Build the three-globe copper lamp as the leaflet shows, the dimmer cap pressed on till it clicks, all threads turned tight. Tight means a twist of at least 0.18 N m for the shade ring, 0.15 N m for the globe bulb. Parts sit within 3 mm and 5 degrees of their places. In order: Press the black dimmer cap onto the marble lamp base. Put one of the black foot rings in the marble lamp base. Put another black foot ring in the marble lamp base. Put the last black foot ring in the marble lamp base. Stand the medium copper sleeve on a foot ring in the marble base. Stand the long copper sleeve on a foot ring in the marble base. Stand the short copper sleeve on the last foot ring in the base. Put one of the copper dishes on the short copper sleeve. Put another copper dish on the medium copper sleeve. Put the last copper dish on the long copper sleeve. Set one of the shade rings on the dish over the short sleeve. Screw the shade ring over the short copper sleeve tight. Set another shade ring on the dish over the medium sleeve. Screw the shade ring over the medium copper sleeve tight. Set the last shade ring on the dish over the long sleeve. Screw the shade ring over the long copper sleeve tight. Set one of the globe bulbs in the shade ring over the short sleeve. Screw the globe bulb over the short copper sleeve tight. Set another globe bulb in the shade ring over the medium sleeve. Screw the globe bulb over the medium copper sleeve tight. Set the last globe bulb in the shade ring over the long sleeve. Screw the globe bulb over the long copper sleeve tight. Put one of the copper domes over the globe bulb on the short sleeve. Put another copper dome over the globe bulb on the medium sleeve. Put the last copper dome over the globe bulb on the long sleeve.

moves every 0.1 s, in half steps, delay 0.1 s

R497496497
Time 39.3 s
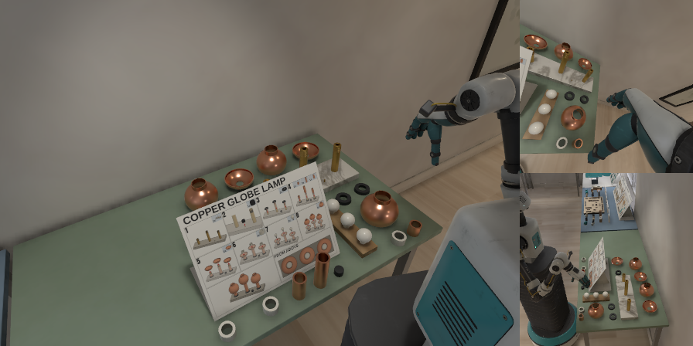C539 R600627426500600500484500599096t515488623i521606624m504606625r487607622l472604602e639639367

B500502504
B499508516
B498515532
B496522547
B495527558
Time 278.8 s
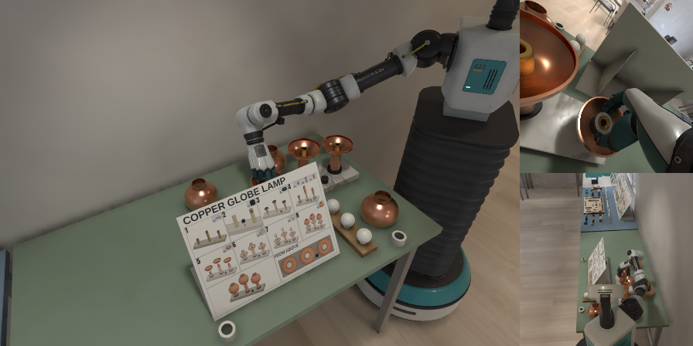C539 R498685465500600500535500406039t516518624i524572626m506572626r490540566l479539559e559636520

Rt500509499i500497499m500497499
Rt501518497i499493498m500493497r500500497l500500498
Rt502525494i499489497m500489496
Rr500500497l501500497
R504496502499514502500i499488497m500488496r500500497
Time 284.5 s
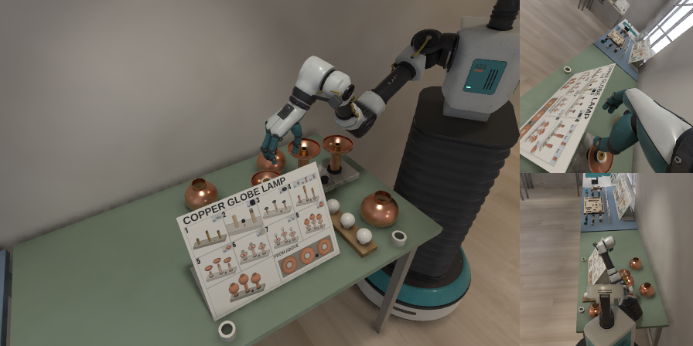C539 R510633433500600501412500452056t515511624i524582625m507582626r490540566l479539560e573639485

B504506497
B510516491
B517527484
B523538479
R508494490 B528546475
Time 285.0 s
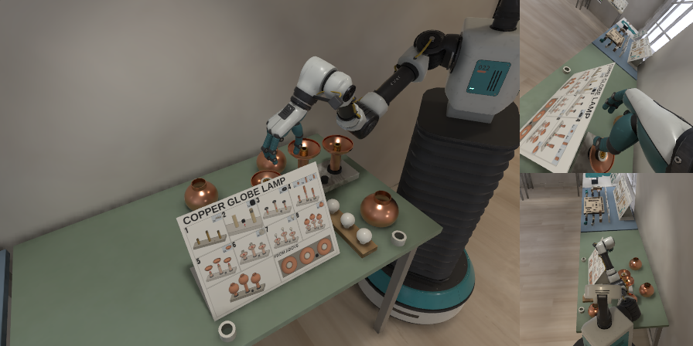C539 R512633432500600500411500454056t515511624i524582625m507582626r490540566l479539560e577639481

B532552471
B534554470
B534554470
B533552471
B529546474
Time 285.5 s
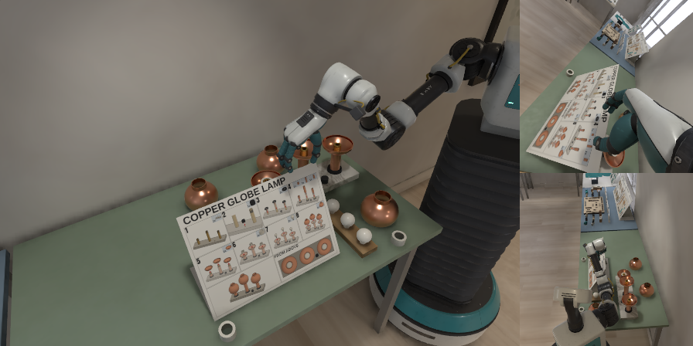C539 R522632421499600501407500463056t515511624i524582625m507582626r490540566l479539560e591639465

B524539478
B518530483
B511518490
B505508496
B503508496
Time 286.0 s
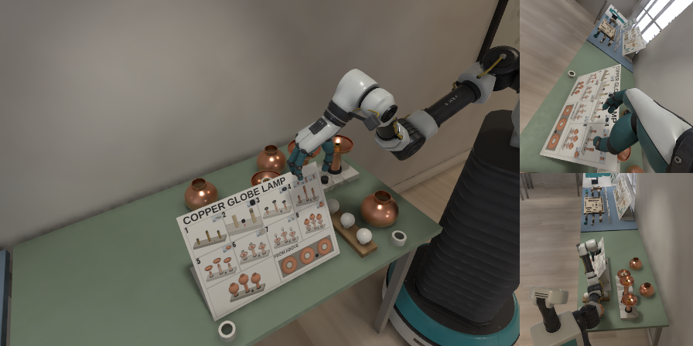C539 R527632414499600501405500470056t515511624i524582625m507582626r490540566l479539560e599639454

B506518491
B511531484
B516542479
B519551474
B521558471
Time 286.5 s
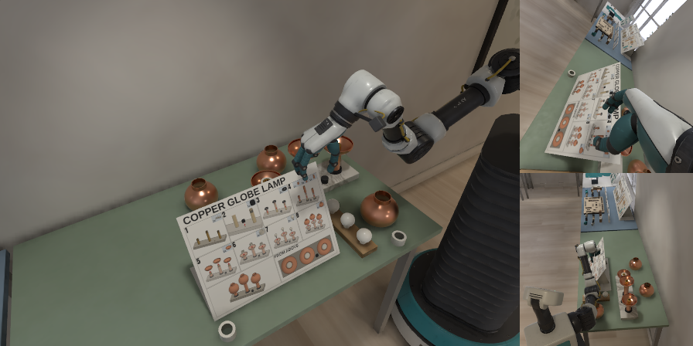C539 R532633412500600500403500474056t515511624i524582625m507582626r490540566l479539560e606639446

B522560470
B523559470
B521556471
B519551473
B516543478
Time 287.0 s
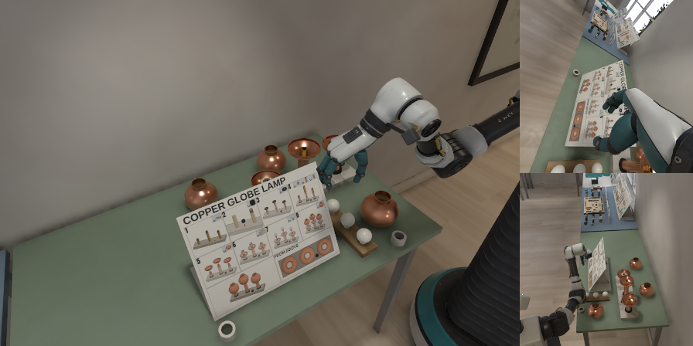C539 R545633402500600501401500485056t515511624i524582625m507582626r490540566l479539560e622639430

B512533483
B507520490
B504508496
B505501497
B511499495
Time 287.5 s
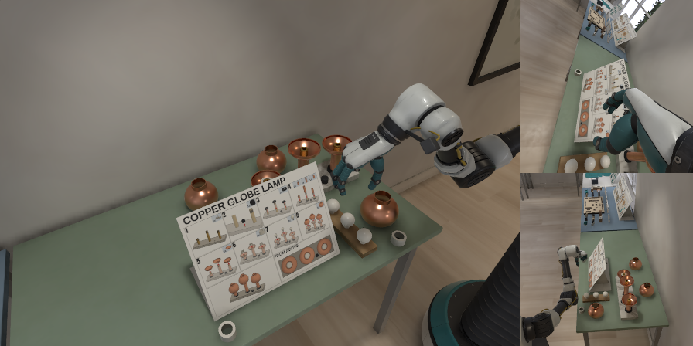C539 R551632397500600501400500490056t515511624i524582625m507582626r490540566l479539560e629639422

B520499491
B528498487
B535498484
B540498482
B543498480
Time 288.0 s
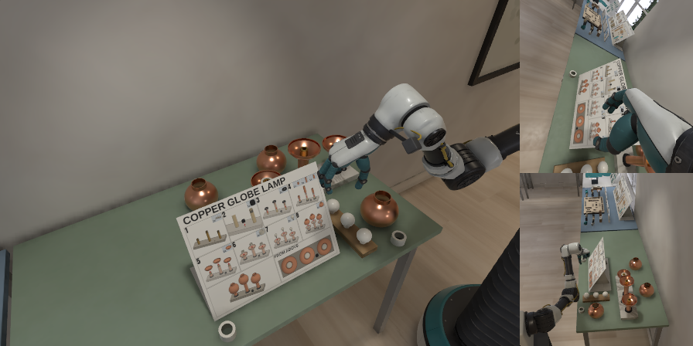C539 R542632398500600501400500494056t515511624i524582625m507582626r490540566l479539560e621639418

B545497479
B547497478
B545498479
B542498481
B537498483
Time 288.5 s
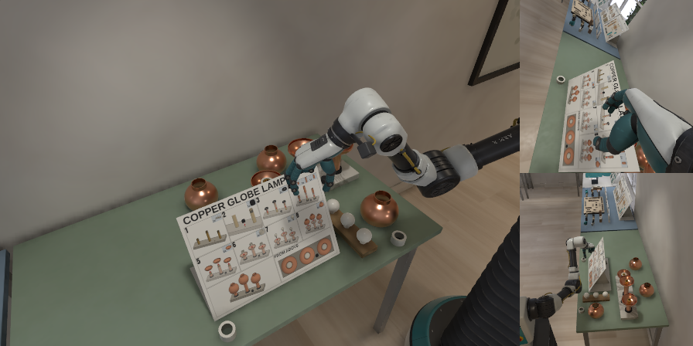C539 R523633398500600501400500502056t515511624i524582625m507582626r490540566l479539560e603639412

B533498485
B527499487
B519499491
B510500495
B505500498
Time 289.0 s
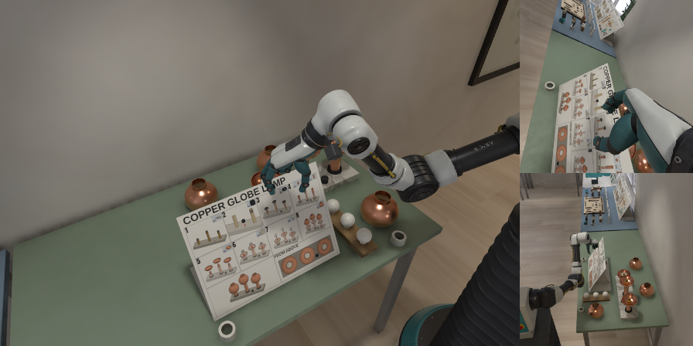C539 R510633399500600501400500507056t515511624i524582625m507582626r490540566l479539560e592639410

B507501497
B514502493
B522503489
B530503486
B536504484
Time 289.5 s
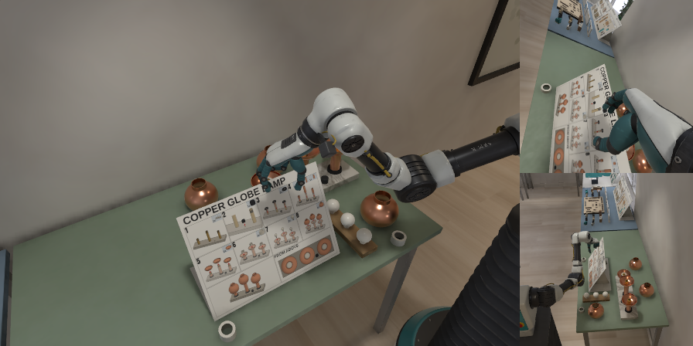C539 R507632400500600500400499509056t515511624i524582625m507582626r490540566l479539560e587639407

B541505481
B544505479
B545505478
B545505479
B544505479
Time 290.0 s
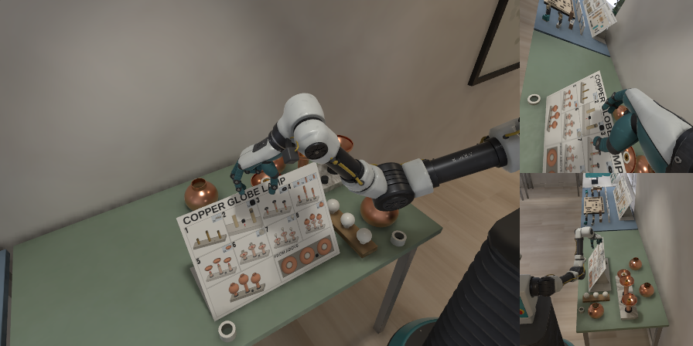C539 R491633399500600501401500516056t515511624i524582625m507582626r490540566l479539560e573639402

B541505481
B536505483
B531504485
B524503489
B516502493
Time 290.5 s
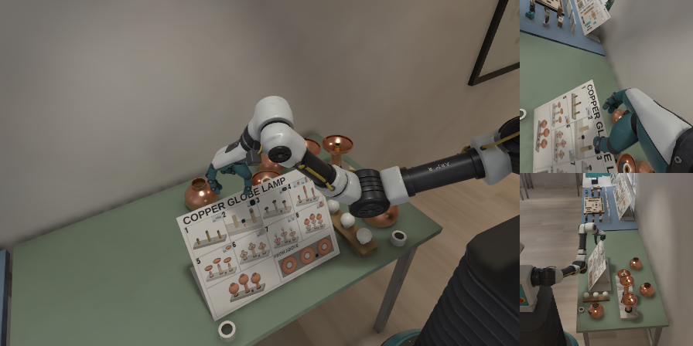C539 R476633400500600501403500523056t515511624i524582625m507582626r490540566l479539560e559639397

hold
hold
hold
hold
hold
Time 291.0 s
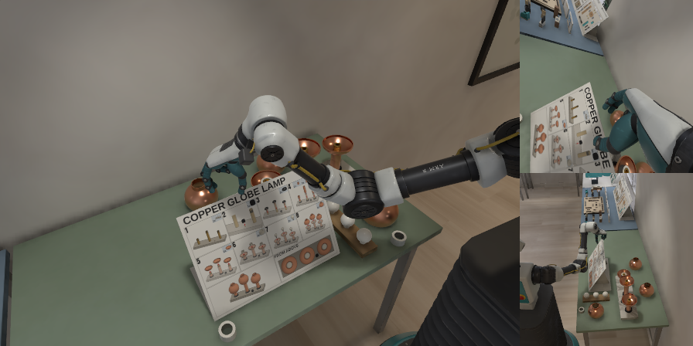C539 R474632401500600501403500524056t515511624i524582625m507582626r490540566l479539560e556639397

hold
hold
hold
hold
R502502489
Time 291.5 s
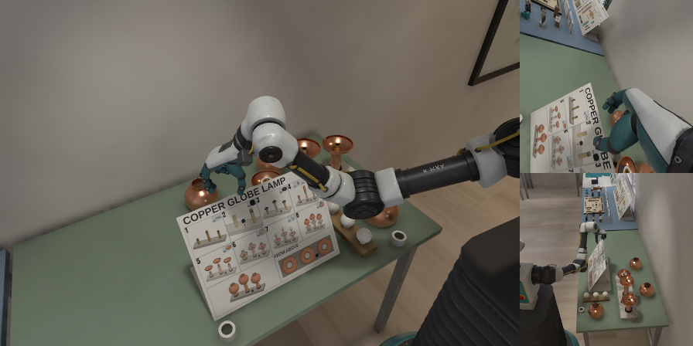C539 R474633400500600501403500524056t515511624i524582625m507582626r490540566l479539560e556639396

R502512476500498500500
R501532453500494500500
R501550436500492500500
R500572420500488500500
R499588411500484500500
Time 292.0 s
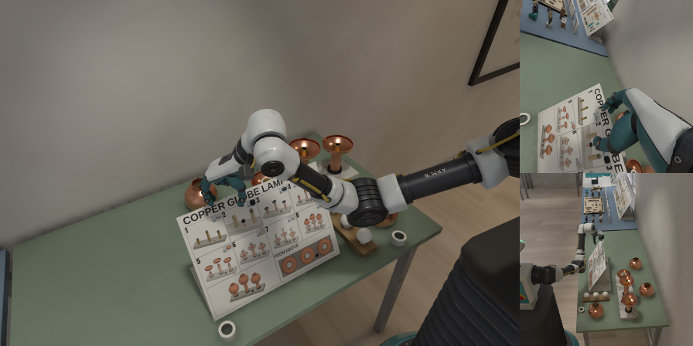C539 R474639392500600501402500521056t515511624i524582625m507582626r490540566l479539560e557643391

R500602413500482500500
R499608418498480501500
R498612425498478501500
R496612427499478503500
R496614425501476502500
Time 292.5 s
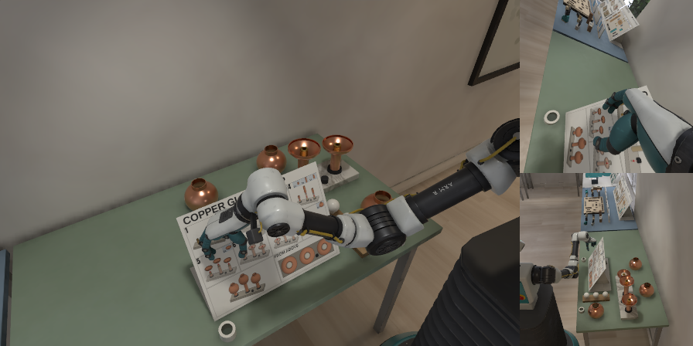C539 R473664372500600500400500505056t515511624i524582625m507582626r490540566l479539560e566654380

R495612424501476502500
R494604426500478500500
R495592434498480501500
R495568449498484501500
R499548465499488503500
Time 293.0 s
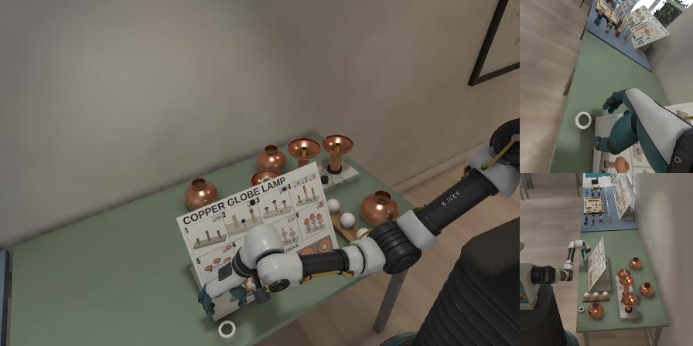C539 R471691354501600500401501486056t515511624i524582625m507582626r490540566l479539560e571659372

R500530481
R502522493
R502510499
hold
hold
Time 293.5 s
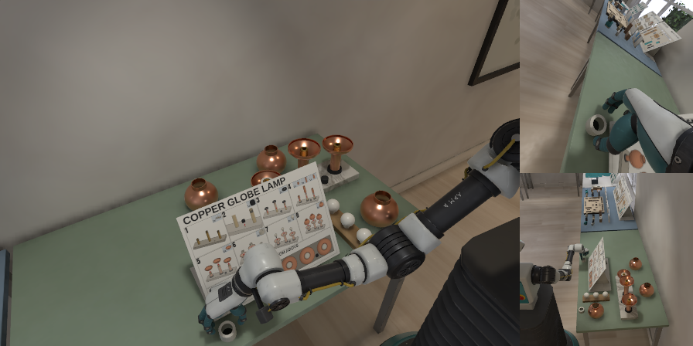C539 R470700350500600500402500481056t515511624i524582625m507582626r490540566l479539560e572659369

R502508499502500499500
R500520500
R500528500
R502526499t500505500i500495500m500495500
R502516499
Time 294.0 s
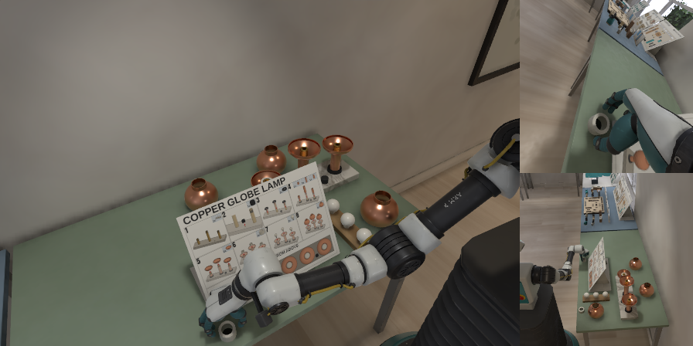C539 R470704350500600501402500481056t515511624i524582625m507582626r490540566l479539560e572659369

R504506499t500505500i500495500m500495500
R502498499t500504500i500495500m500494500
Rt500504500i500495500m500494500
Rt500504500i500495500m500494500
Rt500504500i500495500m500494500
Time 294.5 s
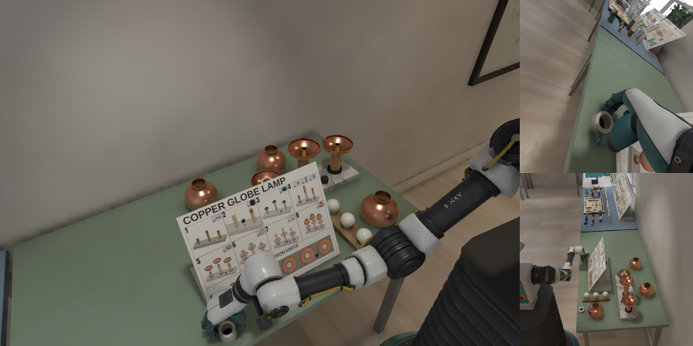C539 R470707350500600500402500481040t515518624i524574626m507573626r490540566l479539560e572659369

Rt500499500i500494500m500499500
Rt500506499i500497499m500497498
Rt501514498i499496499m500495498r500500497l500500498
Rt502520496i499494498m499492497l501500497
Rt502518496i499493498r500500497
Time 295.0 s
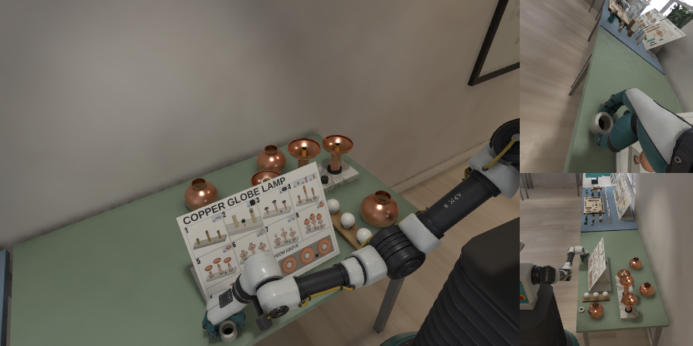C539 R470707350500600500402500481036t515519624i524571625m507570625r490540565l479539559e572659369

R502490499t501518496i499491498m500490497r500500497l501501497
R504480499i499490498r500500497
R505468502500498500500r500500497l500500498
R509460508500496500500r500500497l500500498
R515448520500490500500
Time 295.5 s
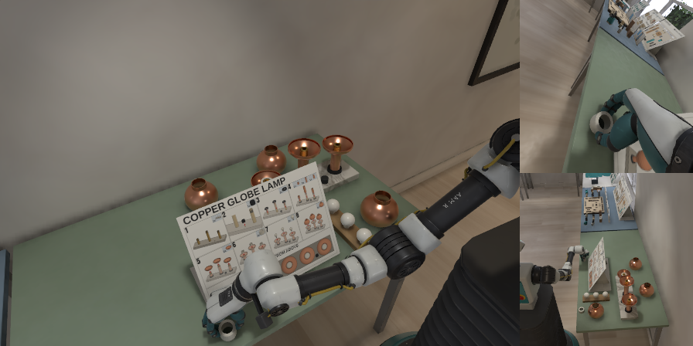C539 R470704350500600500402500480035t515520624i524571625m507570625r490540560l479540555e572659369

R524432534500482500500r500501498l500501498
R534412550500476500500
R540398560500470500500
R544388567499466498500r499501499l500501499
R545384569499462498500
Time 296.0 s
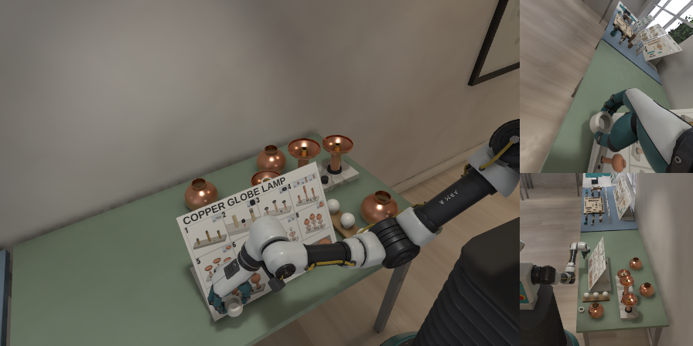C539 R476687359499600501406500466035t515520624i524571625m507570625r490541558l479540552e573662380

R543382572499462498500
R542384572499462498500r500501499
R542382572499462498500
R542382572499462498500
R540382573499462498500
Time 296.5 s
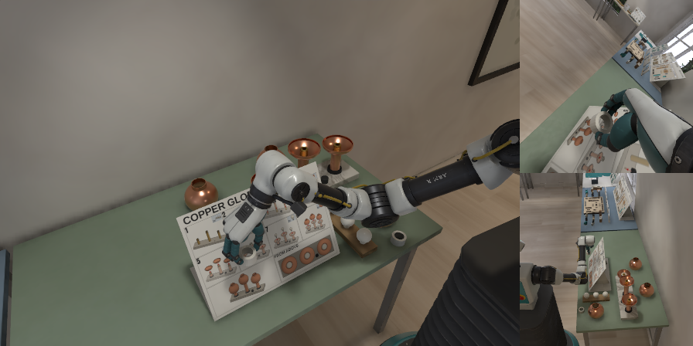C539 R486660377500600501421500438035t515520624i524571625m507570625r490542556l478541551e569655406

R538382576499462498500
R534390569497464499500
R529402562497468499500
R522424547499476498500
R515446531500484500500
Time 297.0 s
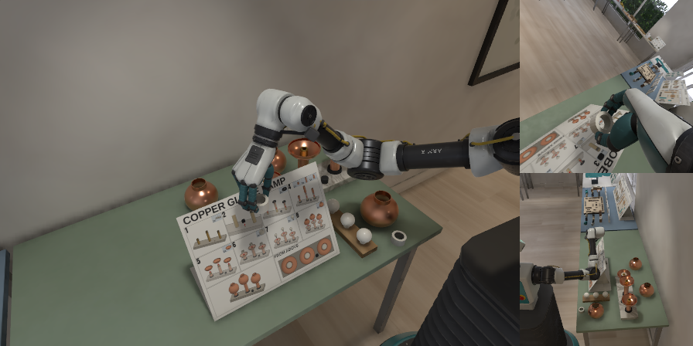C539 R494634394500600500443500418035t515520624i524571625m507570625r490542556l478541551e566635429

R510468516500490500500
hold
hold
hold
hold
hold
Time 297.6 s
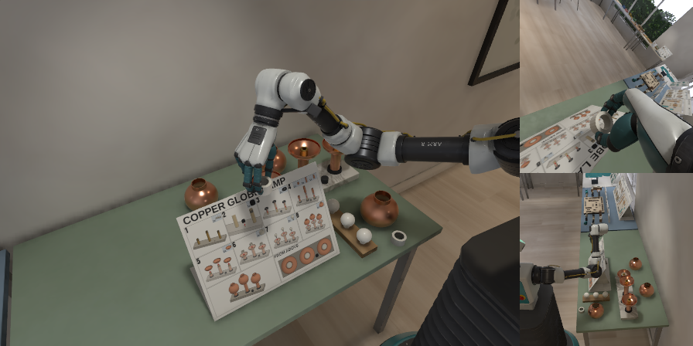C539 R496628399500600500450500413035t515520624i524571625m507570625r490542556l478541551e565630431

R502498499e506494506
Re511488507
Re514482510
Re516480509
Rm499491498r500501499e518478511
Re520474510
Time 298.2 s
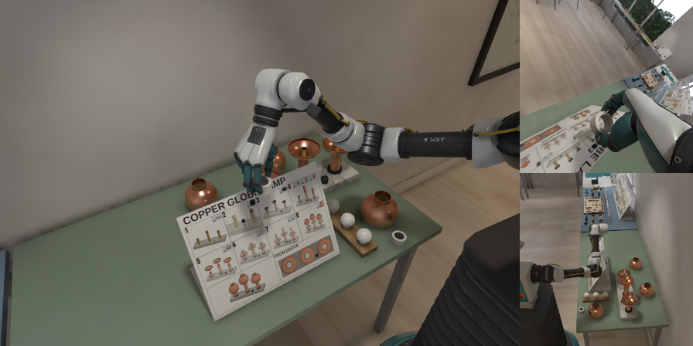C539 R496628399500600500450500413035t515520624i524571625m507570625r490542556l478541551e567627432

Re521472512
Re521470512
Re520470510
Re520468510
Re520468508
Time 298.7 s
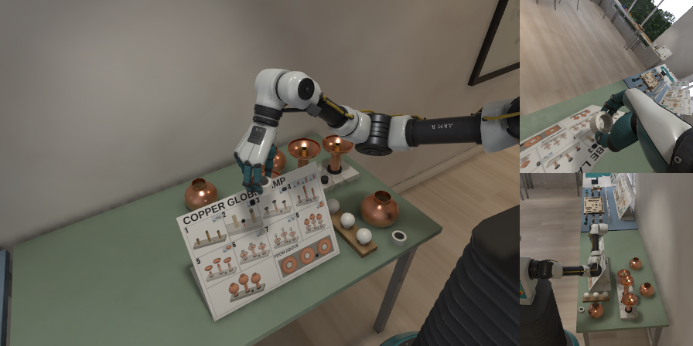C539 R496628399500600500450500413035t515520624i524571625m506570626r490543556l478541551e572620434

Re517470507
Re515474506
R504498499e513476506
Re510480505
Re508482504
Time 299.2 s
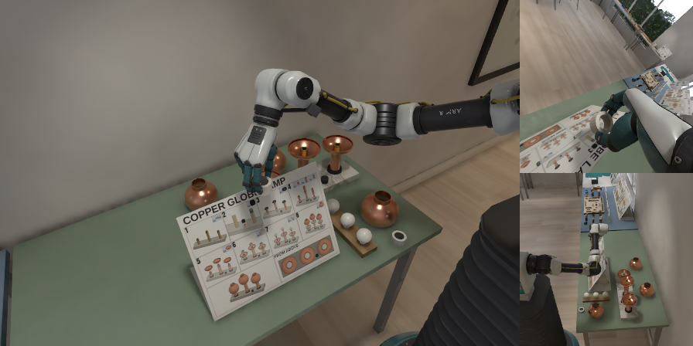C539 R496628399500600500450501413035t515520624i524571625m506570626r490543556l478541551e575614435

R503496497
hold
hold
R502494499
hold
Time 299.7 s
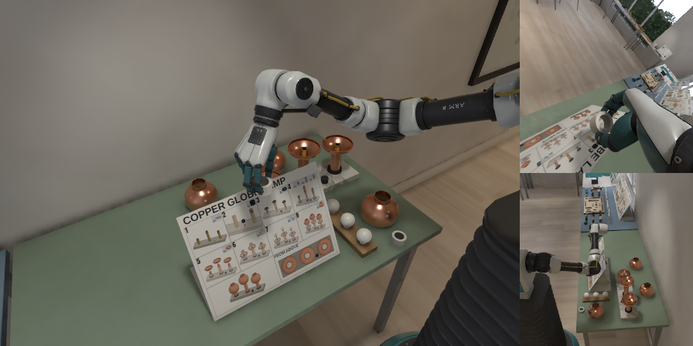C539 R496628399500600500450501413035t515520624i524571625m506570626r490543556l478541551e577612435

hold
hold
B501500498
B503500491
B506500480
B509500468
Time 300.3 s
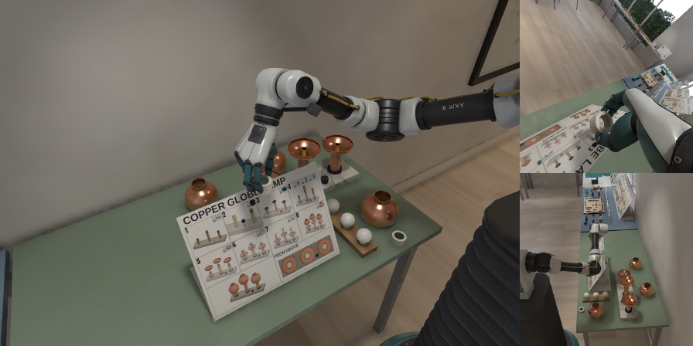C539 R496627400500600500449500414035t515520624i524571625m506570626r490543556l478541551e577612435

B513500457
B516500447
B519500437
B521500431
B523500425
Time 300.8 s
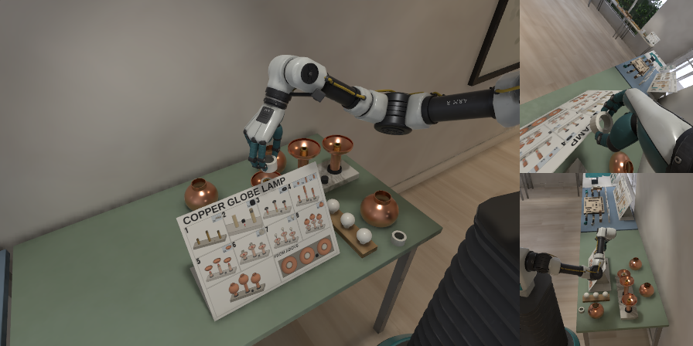C539 R500627423500600500436500423035t515520624i524571625m506570626r490543556l478541551e586612444

Rt500517496m500491497 B524500422
B524499421
B525499419
B523500423
B522500428
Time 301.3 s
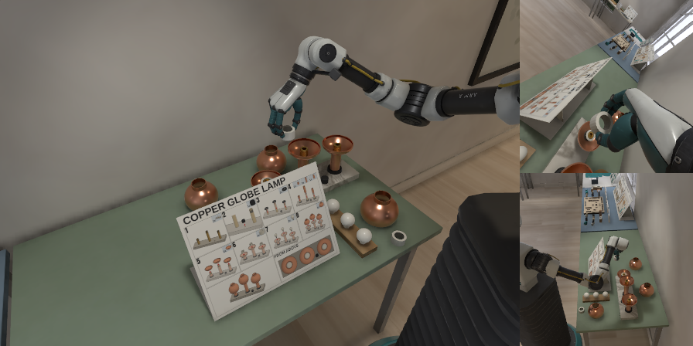C539 R516627459500600500417500445035t514520624i524571625m506570626r490543556l478541551e605612455

B520500434
B518500441
B515500450
B512500461
B509500472
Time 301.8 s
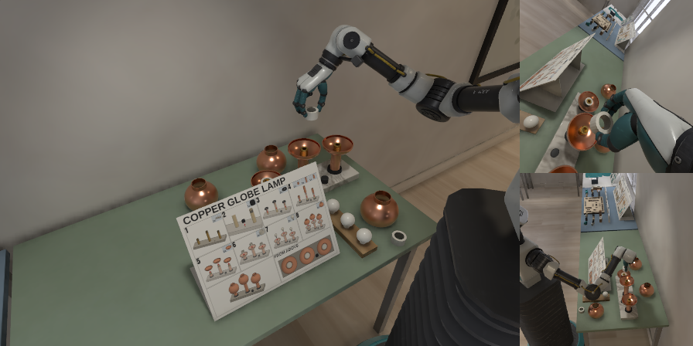C539 R536628483500600500406500465035t514520624i524571625m506570626r490543556l478541551e621612459

B505500485
hold
hold
hold
hold
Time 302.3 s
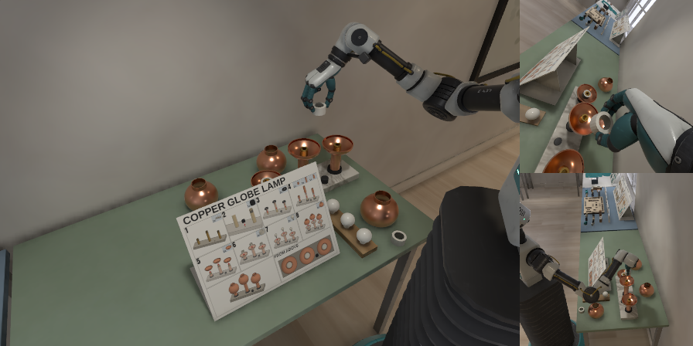C539 R542627489500600500404500471035t514520624i524571625m506570626r490543556l478541551e625612460

hold
R506506501500496500500
R515520506500490500500
R531544514500482500500
R545564522500474500500
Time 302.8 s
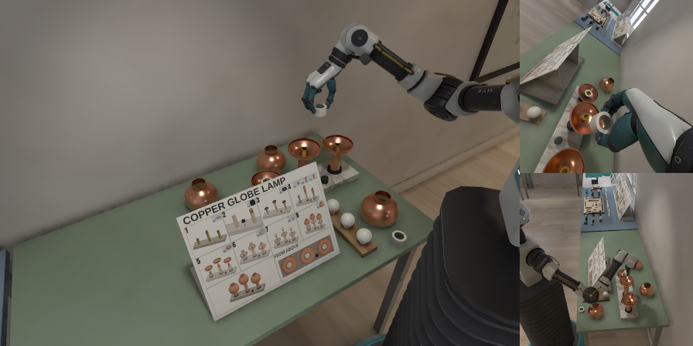C539 R543629489501600500405501468035t514520624i524571625m506570626r490543556l478541551e626611460

R560586532500466500500
R566598538500458500500
R565600539499458502500
R556594535499460502500
R545578526502468501500t502518496
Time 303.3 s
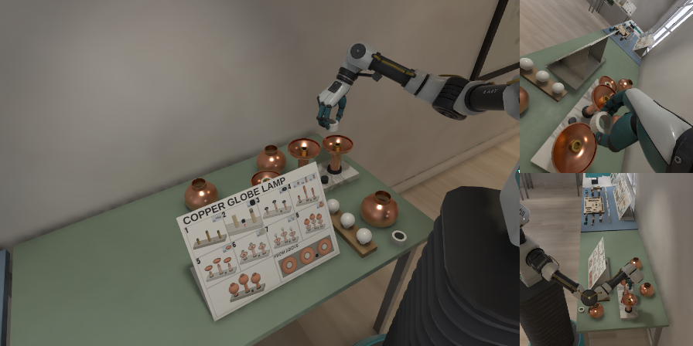C539 R556651497500600500419500442035t514520624i524571625m506570626r490543556l478541551e631612460

R530558516503476499500
R517538507503488499500
R507526499
hold
R500502496
